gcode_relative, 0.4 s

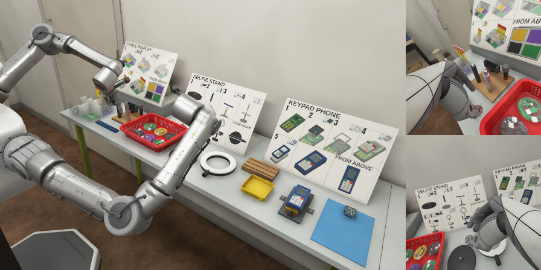R 532 -533 239, 31 64 -71, 90 -44 0, 16, tips 16 35 134, 26 67 135, 7 67 135, -11 43 71. L 548 -61 129, 27 -10 -96, -35 -94 -1, 22, tips 14 -24 134, 16 -77 135, 7 -48 80, -11 -43 71. Base. Camera -169 -1055 705, 70 48 -52, 59 -80 5

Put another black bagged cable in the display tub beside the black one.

T1 G91 G1 X0.1 Y-0.4 Z-0.2 A0.0 B0.0 C0.0 S15.6
T2 G91 G1 X-8.0 Y-56.6 Z-36.3 A-1.6 B-3.2 C0.7 S21.8
